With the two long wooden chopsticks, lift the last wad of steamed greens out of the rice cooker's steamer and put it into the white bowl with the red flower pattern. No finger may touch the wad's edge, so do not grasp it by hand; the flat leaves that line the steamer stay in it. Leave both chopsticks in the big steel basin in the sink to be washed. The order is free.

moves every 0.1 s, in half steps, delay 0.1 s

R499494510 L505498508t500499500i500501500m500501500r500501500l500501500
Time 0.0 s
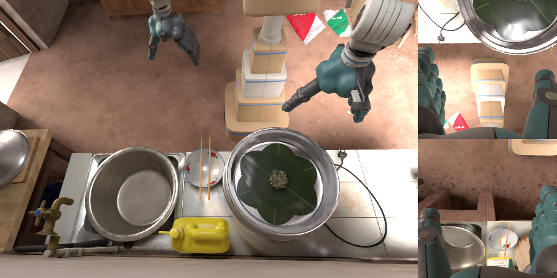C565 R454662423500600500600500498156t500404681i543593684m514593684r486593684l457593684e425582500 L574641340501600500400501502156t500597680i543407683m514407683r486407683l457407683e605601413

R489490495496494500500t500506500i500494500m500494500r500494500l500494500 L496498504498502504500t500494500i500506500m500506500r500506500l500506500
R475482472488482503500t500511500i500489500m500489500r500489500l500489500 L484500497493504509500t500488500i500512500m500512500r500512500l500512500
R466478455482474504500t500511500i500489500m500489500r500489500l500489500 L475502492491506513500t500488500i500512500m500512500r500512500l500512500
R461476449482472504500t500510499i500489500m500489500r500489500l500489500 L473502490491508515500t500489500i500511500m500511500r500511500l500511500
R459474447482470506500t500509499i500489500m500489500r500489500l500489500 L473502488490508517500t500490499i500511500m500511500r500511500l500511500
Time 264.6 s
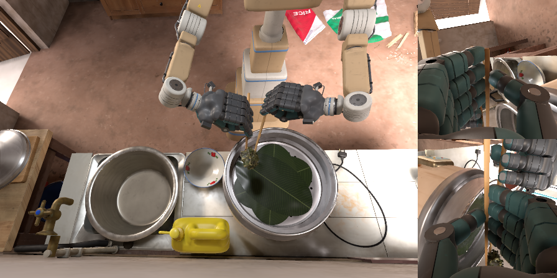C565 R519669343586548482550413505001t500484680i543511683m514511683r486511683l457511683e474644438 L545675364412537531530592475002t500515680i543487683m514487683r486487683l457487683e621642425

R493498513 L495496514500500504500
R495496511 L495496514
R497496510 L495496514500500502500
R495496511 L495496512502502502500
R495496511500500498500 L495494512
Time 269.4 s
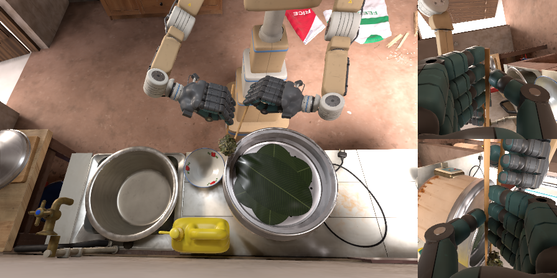C565 R504672356587545480546411504001t500484680i543511683m514511683r486511683l457511683e462649452 L531678376410523536516597480002t500515680i543487683m514487683r486487683l457487683e614649432

R495498511t500516493 L495498514500502504500
R495498509 L495496512
R495498509 L497496512500500502500
R495498511 L497498512500500502500
R495498511 L495498512
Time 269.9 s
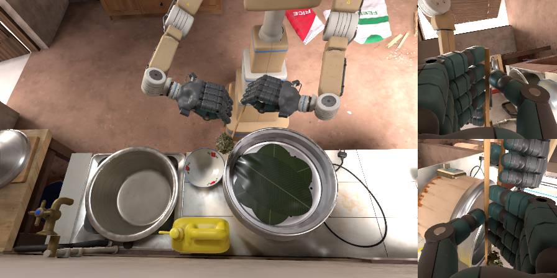C565 R502672358587545480546411504001t500484680i543511683m514511683r486511683l457511683e461649454 L529679378409521537514597480002t500515680i543487683m514487683r486487683l457487683e613649433

R495498511 L495496512500500502500
R495498511500500498500 L495498512
R495498511 L497498512500502502500
R495498509 L497498512500502504500
R495498509 L495496512
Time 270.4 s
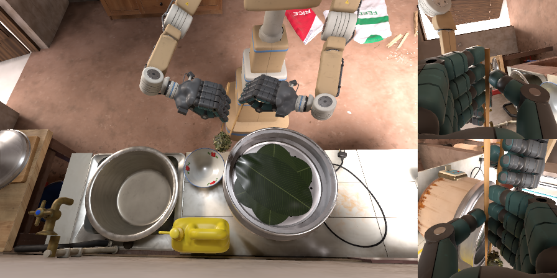C565 R499673360588544480545411504001t500484680i543511683m514511683r486511683l457511683e459649455 L527679379409519538512597481002t500515680i543487683m514487683r486487683l457487683e612649433

R497498508 L497496512500500502500
R497498508 L497496512
R499498508 L499498512
R499498506
L503494508500500502500
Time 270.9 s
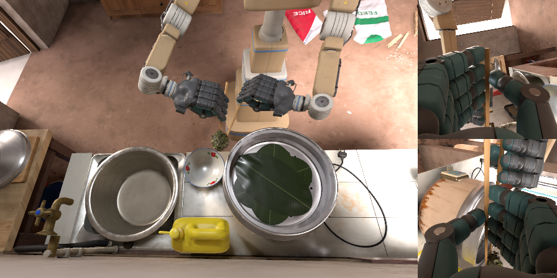C565 R498674361588544480545411504001t500484680i543511683m514511683r486511683l457511683e458649456 L526680381409518538511598481002t500515680i543487683m514487683r486487683l457487683e611650434

R502496504 L503494506
hold
hold
L503494508
R501496506 L501496510500502500500
R497496508 L499496512
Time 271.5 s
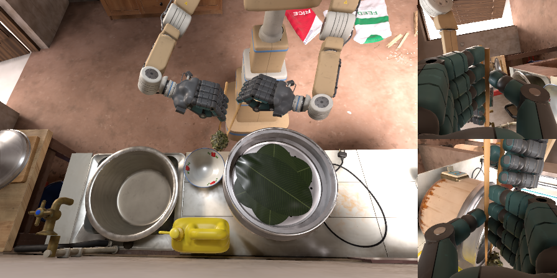C565 R498674361588544480545411504001t500484680i543511683m514511683r486511683l457511683e458649457 L525680381409517538510598481002t500515680i543487683m514487683r486487683l457487683e611650434

R497498508 L499496512500500502500
R497498508 L497496512500500502500
R495498511 L497496512500502502500
R493496511 L497496514500502502500
R493498511 L497498514
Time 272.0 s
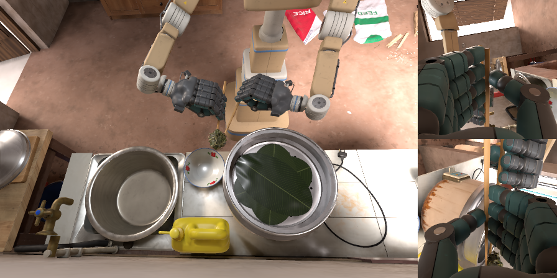C565 R496674363588544480545411504001t500484680i543511683m514511683r486511683l457511683e457649458 L524681383409515539509598482002t500515680i543487683m514487683r486487683l457487683e610650434

R495500511500500498500 L495498514502500502500
R495500511 L495496514
R495498511 L497496514500502502500
R495498511 L497496514500502502500
R495498511 L495496514500500502500
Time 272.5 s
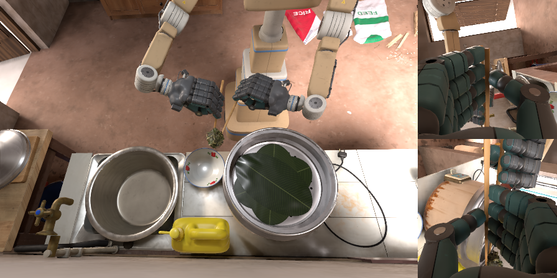C565 R493675365588543480544410504001t500484680i543511683m514511683r486511683l457511683e455649460 L522681385409513540507598483002t500515680i543487683m514487683r486487683l457487683e609650435

R495498511500498500500 L497498514500500502500
R495498511 L497498514500502502500
R495498509 L497496512500502502500
R495500511 L497496514500500502500
R495500512 L497496514500500502500
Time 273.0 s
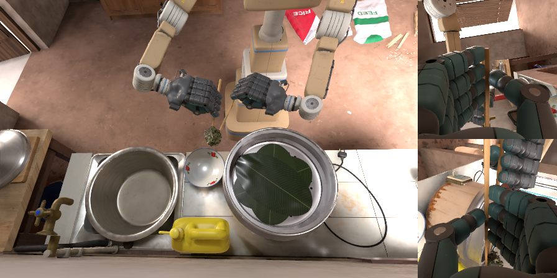C565 R491676367588543481544410504001t500484680i543511683m514511683r486511683l457511683e454649461 L520682386409512540505599484002t500515680i543487683m514487683r486487683l457487683e608650435

R495498512 L497496514502500502500
R493498511 L495494514502502504500
R495498509 L495496514
R495498509500500498500 L497496514
R497498510 L499496514
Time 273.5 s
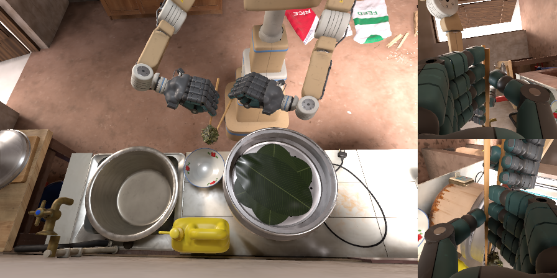C565 R489677369589542481544410504001t500484680i543511683m514511683r486511683l457511683e453649463 L518683388409509541503599485002t500515680i543487683m514487683r486487683l457487683e606650435

R497498510 L499494514500500502500
R499496508 L499494512
R499496506
L503494510
hold
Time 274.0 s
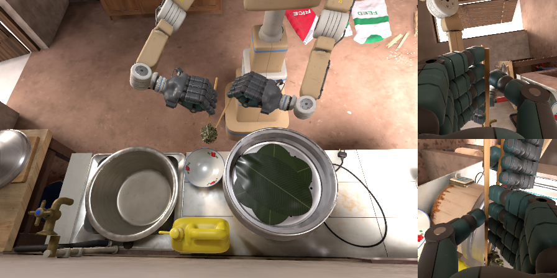C565 R488677370589542481543410504001t500484680i543511683m514511683r486511683l457511683e452649464 L517683389409508541503599485002t500515680i543487683m514487683r486487683l457487683e606650436

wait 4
L505492508
hold
hold
L505492508
hold
L507492507
L507492507
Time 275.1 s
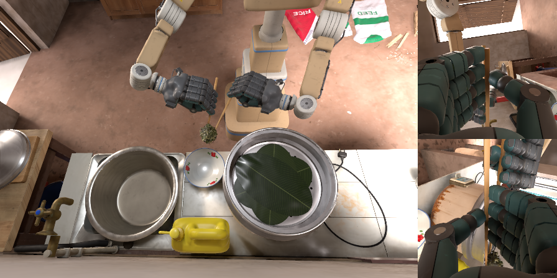C565 R488677370589542481543410504001t500484680i543511683m514511683r486511683l457511683e452649464 L517683389409508541503599485002t500515680i543487683m514487683r486487683l457487683e606651437

L507492507
hold
hold
hold
R502500504 L503496508e497484484
R502508504e507508483 L503504508e497494484
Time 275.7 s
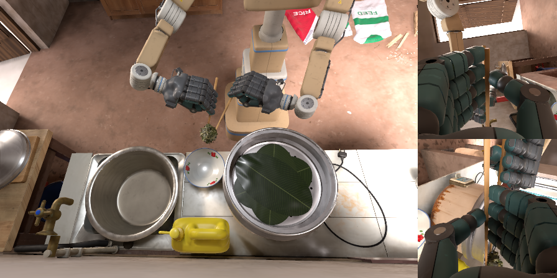C565 R488677370589542481543410504001t500484680i543511683m514511683r486511683l457511683e452649464 L517683389409508541503599485002t500515680i543487683m514487683r486487683l457487683e606651437

R502520504e507522483 L505516508e497508484
R502532502e507532483 L505530508e497516484
R502542502e509536483 L505540506e494512478
R502540502e509536483 L503540506e494512478
R502536504e507536485 L503534508e495520484
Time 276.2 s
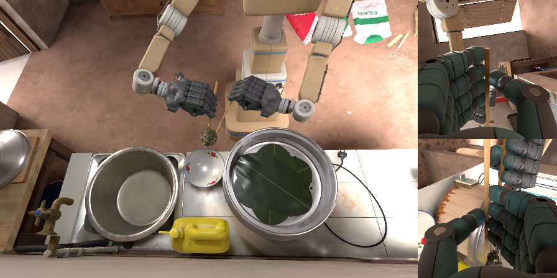C565 R488686370589542481543410504001t500484680i543511683m514511683r486511683l457511683e453658463 L518692389409508542502599486002t500515680i543487683m514487683r486487683l457487683e606659435

R504534504e507536485 L505530508e497524486
R502534504e507536485 L505532508e497524486
R502536504e507536485 L505534508e497524486
R502534504e505536486 L503532508e497526488
R502534504e505536486 L503530508e497528488
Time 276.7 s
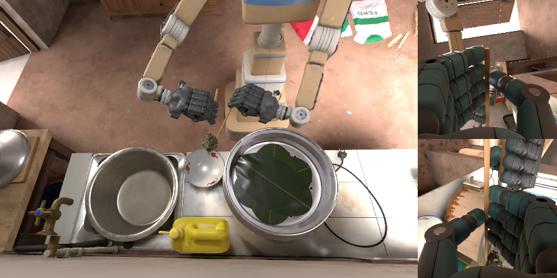C565 R488698370589542481543410504001t500484680i543511683m514511683r486511683l457511683e453669464 L518703389409508541502599485002t500515680i543487683m514487683r486487683l457487683e606670435

R502534504e505536486 L503532508e497526488
R502534504e507536485 L505534508e497526488
R502532502e505536486 L505532508e497528488
R502530502e505536486 L505528508e497530490
R502532504e505536486 L503530508e497528488
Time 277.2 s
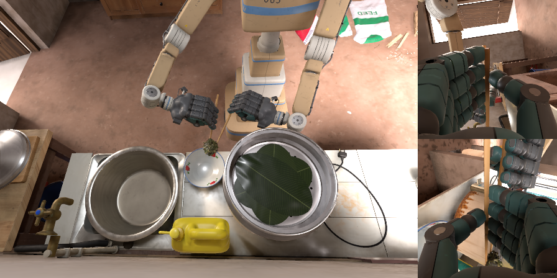C565 R488708370589542481543410504001t500484680i543511683m514511683r486511683l457511683e452680464 L518714389409508541503599485002t500515680i543487683m514487683r486487683l457487683e606682436

R502532504e505536486 L503530506e497528488
R502530504e503536486 L503526506e497532490
R502522502e501534488 L503520506e500538496
R502510502e501522488 L503510506e497524494
hold
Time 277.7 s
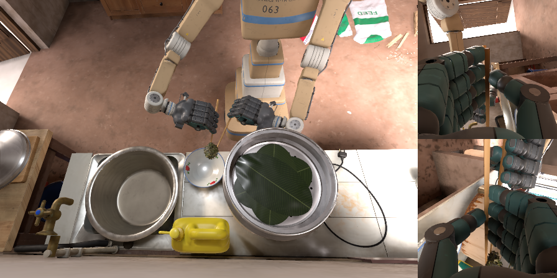C565 R488717370589542481543410504001t500484680i543511683m514511683r486511683l457511683e451689464 L517723389409509541503599486002t500515680i543487683m514487683r486487683l457487683e606695437

hold
L505494508
hold
hold
hold
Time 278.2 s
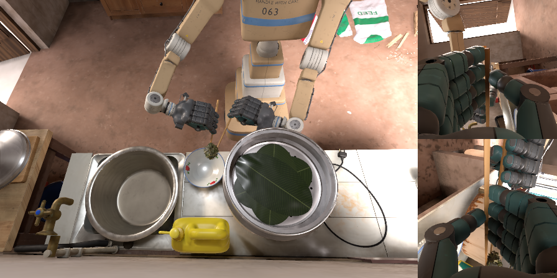C565 R488717370589542481543410504001t500484680i543511683m514511683r486511683l457511683e451689464 L518723390409508541503599485002t500515680i543487683m514487683r486487683l457487683e606695438

R502500504 L503500506
R502514504e507514487 L503512506e497500484
R502532504e507532485 L503528506e497520486
R502544502e507542485 L502544504e497528484
R502544502500500500500e507542485 L502544504e497528484
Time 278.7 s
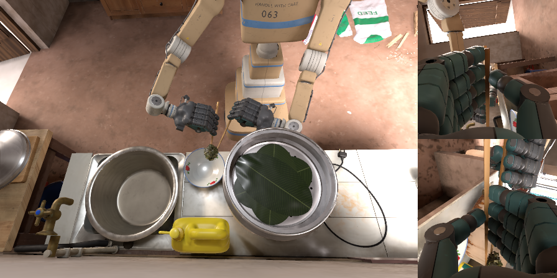C565 R488724370589542481543410504001t500484680i543511683m514511683r486511683l457511683e451695464 L517730390409509541503599485002t500515680i543487683m514487683r486487683l457487683e606700437

R502540504e505540488 L503538506e499530486
R502532504e503538488 L503532506e499534490
R502524504e499536488 L503526506e499538492
R502512502e499528488 L503514506e499534494
L502498504
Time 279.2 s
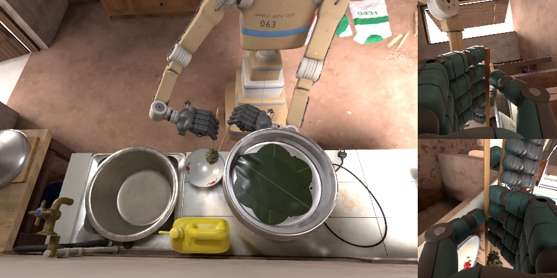C565 R488734370589542481543410504001t500484680i543511683m514511683r486511683l457511683e450706464 L518739390409509541503599486002t500515680i543487683m514487683r486487683l457487683e607713438

hold
hold
hold
hold
hold
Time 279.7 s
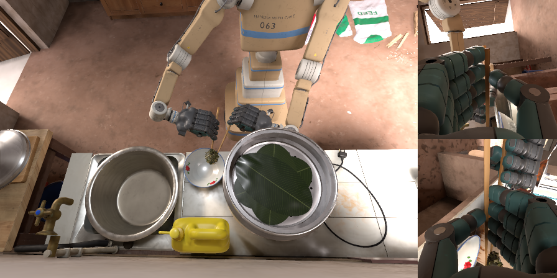C565 R488733370589542481543410504001t500484680i543511683m514511683r486511683l457511683e450706464 L517739389409508541503599485002t500515680i543487683m514487683r486487683l457487683e606713438

hold
R502498504 L503498506
R502500502 L502500504500500502500
R500502502 L502500504
R500500502 L502500504
R502502502502498500500 L503502506502500502500
R502504500 L502502504
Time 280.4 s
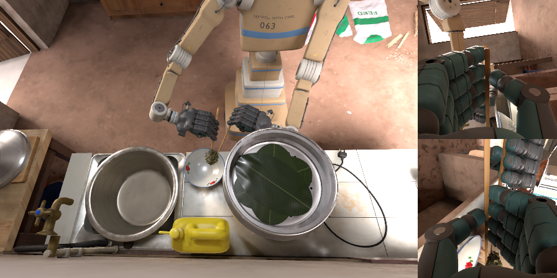C565 R488734370589542482543410504001t500484680i543511683m514511683r486511683l457511683e451706463 L517740389409507541502599486002t500515680i543487683m514487683r486487683l457487683e606712437

R502504500 L502502504502500502500
R502502500502500500500 L502502504502500500500
R502502500 L502500504502498500500
R502502500502498502500 L502498504502498502500
R502502502504498502500 L501498506504500502500
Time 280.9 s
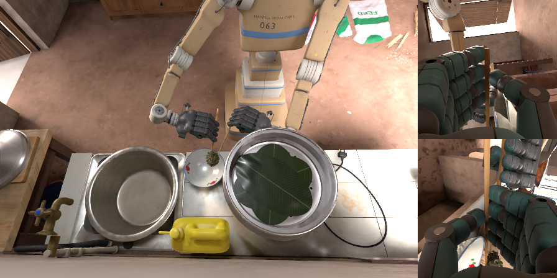C565 R488736369589542483543410502001t500484680i543511683m514511683r486511683l457511683e452706461 L517742389409505541501599489002t500515680i543487683m514487683r486487683l457487683e606711436

R502500500504500500500 L501498506504500500500
R502500500504500500500 L503496506504500500500
R502500500504500500500 L503494506504500500500
R502500500504500500500 L504490504506500499500
R502498500506498499500 L504488504508500499500
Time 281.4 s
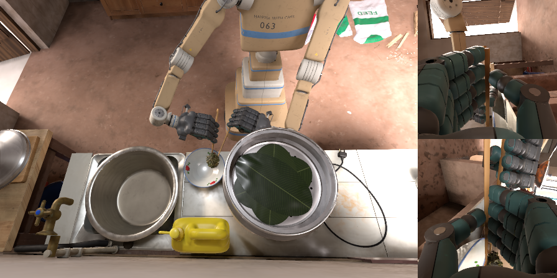C565 R488738369590542486542409499001t500484680i543511683m514511683r486511683l457511683e454705458 L517742389409503541501600493002t500515680i543487683m514487683r486487683l457487683e606709434

R502496500508498499500 L504486504508500499500
R502494500508500499500 L503484506508500501500
R502492502508500499500 L503482508510498499500
R502490502508498499500 L503482508510500499500
R500492502508498499500 L503486506
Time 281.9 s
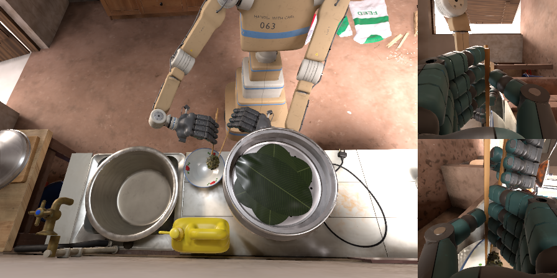C565 R488737368590542490541409492001t500484680i543511683m514511683r486511683l457511683e455704454 L517740388408501540502600502002t500515680i543487683m514487683r486487683l457487683e606710434

R496494502506500499500
R494494503504500502500
R494494505502500502500
R495494507
R495496507502500500500
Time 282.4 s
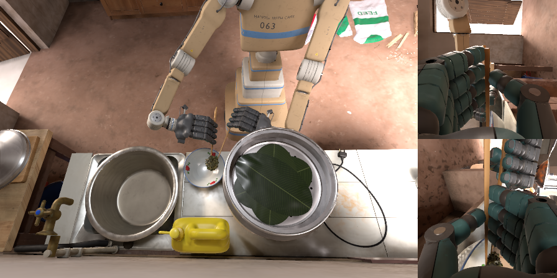C565 R486737368590542492541410488001t500484680i543511683m514511683r486511683l457511683e455702452 L517739388409500541501600504002t500515680i543487683m514487683r486487683l457487683e606709434

R494494505
R496494504502500500500
R494494505
R494496505502500500500
R496494504
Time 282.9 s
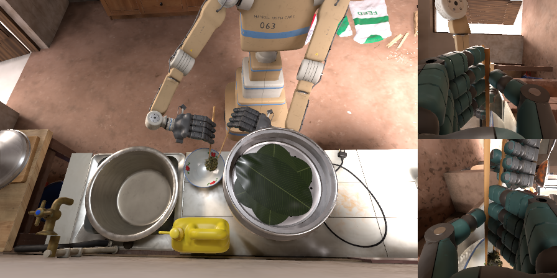C565 R484737369591542493541410486001t500484680i543511683m514511683r486511683l457511683e455700451 L517739388409500541501600504002t500515680i543487683m514487683r486487683l457487683e606709434

R496492504502500500500
R494492505
R494494505502500500500
R497496506
R496496504502500500500 L505492508500498500500
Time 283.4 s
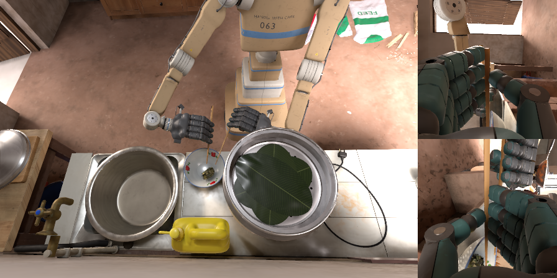C565 R482736369591541494540410484001t500484680i543511683m514511683r486511683l457511683e455699449 L517739388409500541501600504002t500515680i543487683m514487683r486487683l457487683e606709434

R498494504
R500494504 L503494508500500500500
R500496504500502502500
hold
hold
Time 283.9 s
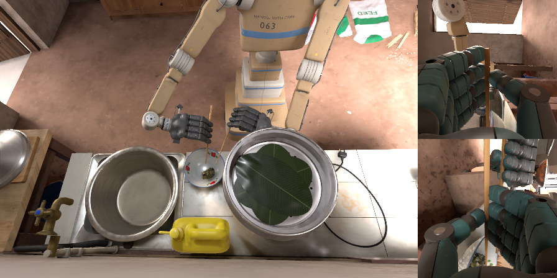C565 R480736369591542494540410483001t500484680i543511683m514511683r486511683l457511683e455699449 L517739388408500540502600504002t500515680i543487683m514487683r486487683l457487683e606710435

hold
hold
R499472506 L507474513
R493448509 L512450521
R488444503502502504500 L518426520496500500500
R485456491505508510500 L521410510492502501500
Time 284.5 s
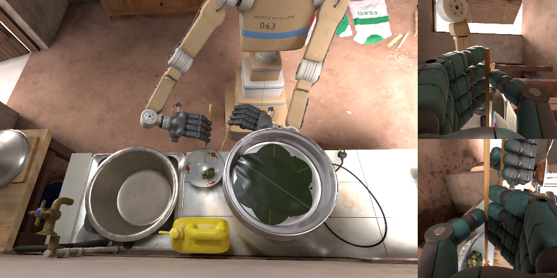C565 R479730370590542494541410483001t500484680i543511683m514511683r486511683l457511683e452697451 L518733390408501540502600503002t500515680i543487683m514487683r486487683l457487683e607717442

R482472476505512516500 L524398496486504499500
R479492466506514520500 L525396486484506497500
R476500460508518523500 L523394484482506498500
R474500456508522525500 L523392488480504496500
R468496457506524526500 L519400492481502492500
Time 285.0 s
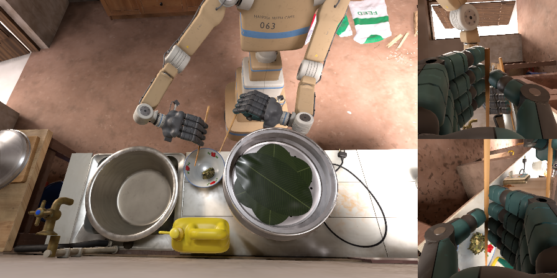C565 R472727360580558486552420470001t500484680i543511683m514511683r486511683l457511683e451691447 L524706387410510542506599488002t500515680i543487683m514487683r486487683l457487683e610713437

R464494455506526526500 L515412493485502489500
R460492455506528526500 L511426491491500489500
R458490456504528526500 L509438489493500489500
R454488460504530524500 L503448490495498488500
R452486462504530524500 L499452492497498488500
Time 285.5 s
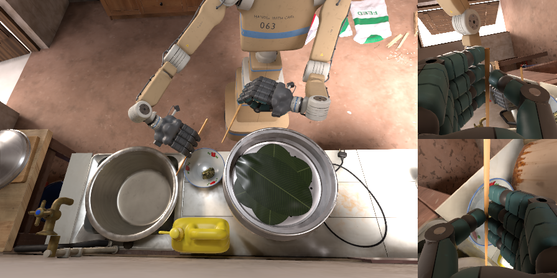C565 R460726347560576473559436452001t500484680i543511683m514511683r486511683l457511683e452685442 L527685384412526540517596477002t500515680i543487683m514487683r486487683l457487683e611703427

R451484464502530522500 L497456494501498490500
R449480465502532520500 L493458495501498490500
R447478467500534520500 L490462499503496492500
R447474469500534520500 L488462501505496491500
R447470471498534518500 L486464503505498491500
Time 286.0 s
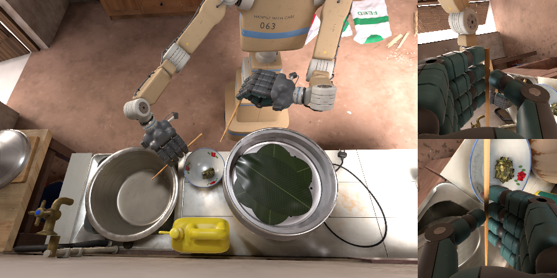C565 R445723336534586461552448432001t500484680i543511683m514511683r486511683l457511683e453680438 L525675382414534538528594479002t500515680i543487683m514487683r486487683l457487683e610694422

R447466471495532516500 L484462503505498493500
R445462473495534516500 L482462504505498493500
R445458475493534517500 L482460506505498493500
R446454477491534517500 L483460508508498495500
R444450477491534515500 L483460510508498495500
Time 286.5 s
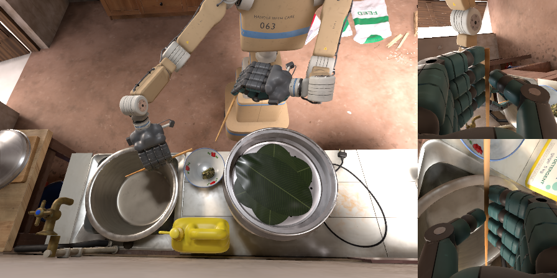C565 R428714327507587452536452420001t500484680i543511683m514511683r486511683l457511683e454675435 L520665382416538539535592485002t500515680i543487683m514487683r486487683l457487683e606685418

R444446479489534515500 L483456510506498495500
R446444483487532515500 L483456512506498495500
R448438485485532515500 L481454514506498495500
R448434485485532513500 L481452516506498497500
R451430486483532514500 L482452518506500497500
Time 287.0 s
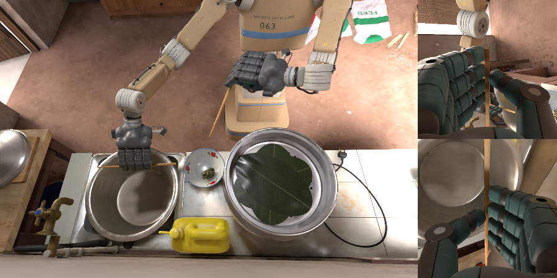C565 R412699320480581445516447417001t500484680i543511683m514511683r486511683l457511683e455668432 L514654384417540540540591492002t500515680i543487683m514487683r486487683l457487683e602676416

R451428490483530514500 L484454518506500497500
R457432494483526514500 L486456519506498497500
R466438497485522511500 L488460517504498498500
R476450498487518509500 L489468515502500498500
R482462500489512507500 L493476513502500500500
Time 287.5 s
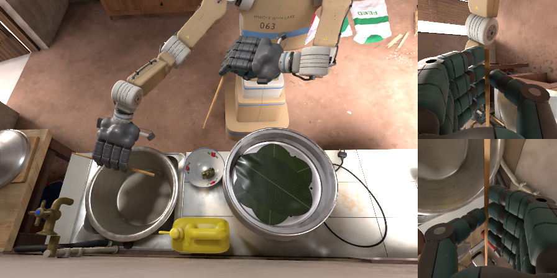C565 R399682317458570442502437423001t500484680i543511683m514511683r486511683l457511683e457663429 L509643388418540541543590496002t500515680i543487683m514487683r486487683l457487683e599668414

R492478503492508505500 L499486508502500500500
L503494506
hold
hold
R503494506
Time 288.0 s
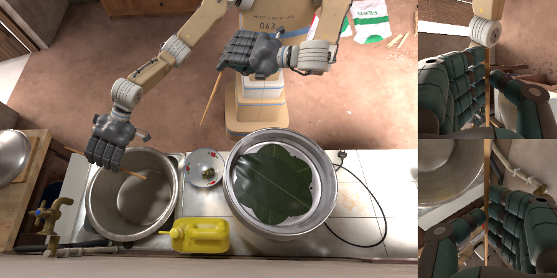C565 R396679316453566441500433425001t500484680i543511683m514511683r486511683l457511683e457663429 L508641389419540542543590498002t500515680i543487683m514487683r486487683l457487683e598667414

L502496504
R503496506 L502498504
R505504506e511496487 L502506504e498498498
R505516506e511510487 L504518502e498510496
R505530506e509522487 L504528502e497524494
R502538504500500500500e507530487 L502536502e497532494
R502542504e505536488 L502544504502500500500e496540496
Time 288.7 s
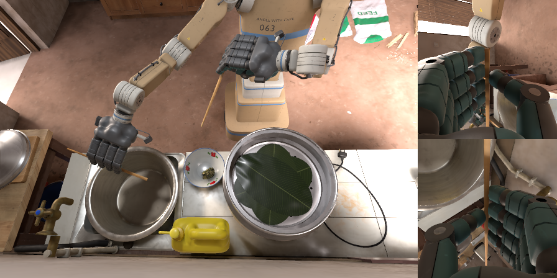C565 R396685316453566441500434425001t500484680i543511683m514511683r486511683l457511683e456670429 L508647388419540542543590498002t500515680i543487683m514487683r486487683l457487683e598674414

R503538506500500500500e505536489 L502540504e497538494
R503536506e505536488 L502538504e497536494
R503534506e505536488 L504536504e497536492
R503536506e505538488 L504536504e497538492
R503538506e505538488 L502538504e497538492
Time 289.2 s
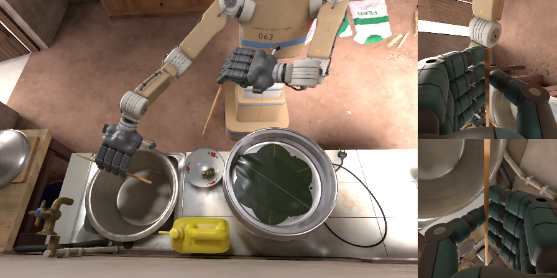C565 R396697316453566441500434425001t500484680i543511683m514511683r486511683l457511683e455683429 L508659388419540542544590498002t500515680i543487683m514487683r486487683l457487683e598687413

R502534504e505536488 L502536504e497536492
R502534504e505538488 L502536504e497536492
R505534506e503538488 L502534504e497536490
R503536506e503540488 L502536504e497538492
R502532504500500500500e503536488 L502534504e497536490
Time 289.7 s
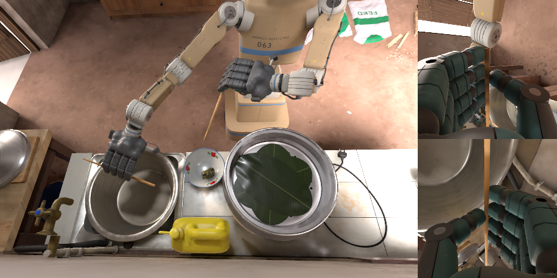C565 R397708316453566442500434425001t500484680i543511683m514511683r486511683l457511683e453696429 L508670388419540542544590499002t500515680i543487683m514487683r486487683l457487683e597700411

R502532504e503538488 L502534504e497536490
R502532504e503540488 L504534504e497538490
R503536506e501542488 L504538502e497542490
R502534504e501542488 L502538502e497542490
R502534504e501542488 L502536504e497542490
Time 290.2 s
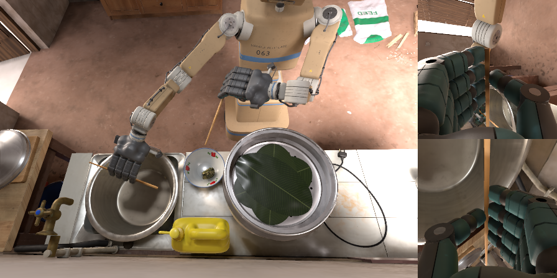C565 R397719316453566442500434425001t500484680i543511683m514511683r486511683l457511683e450709429 L508681388419540542544590498002t500515680i543487683m514487683r486487683l457487683e597713409

R502534504e501542488 L503534506e495540490
R503530506e499542490 L503532506e497540490
R502522504e499536488 L502526504e497534488
R502512504e501526486 L503516506e497522488
R502500504
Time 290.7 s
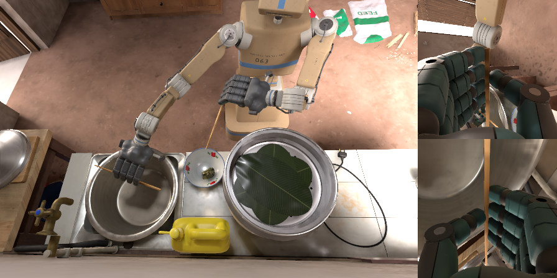C565 R397729316453566442500434425001t500484680i543511683m514511683r486511683l457511683e448720429 L508691388419540542544590498002t500515680i543487683m514487683r486487683l457487683e596724406

R501490506498500500500
hold
hold
Lt500484493m500513494r500513494l500513494
R502500502
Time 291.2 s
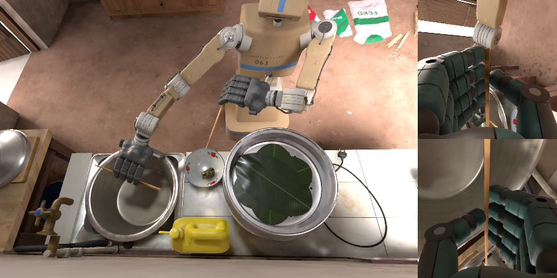C565 R396728317453566441500433425001t500484680i543511683m514511683r486511683l457511683e447720429 L508691389419540542544590498002t500515680i543487683m514487683r486487683l457487683e596725406

R502512500502500500500 L502496504498500500500
R500534496506502497500
R497552492506502495500
R497560492508502495500
R495564492508502495500
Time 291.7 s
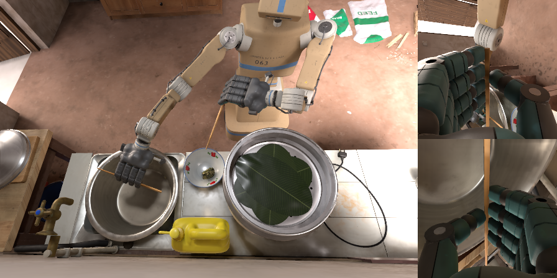C565 R396738315455570444498437423001t500484680i543511683m514511683r486511683l457511683e451721426 L508691389419541542544590498002t500515680i543487683m514487683r486487683l457487683e596724406

R497562492508500495500
R497562492506500497500
R497562494504502500500
R498556496
R500546498500500500500
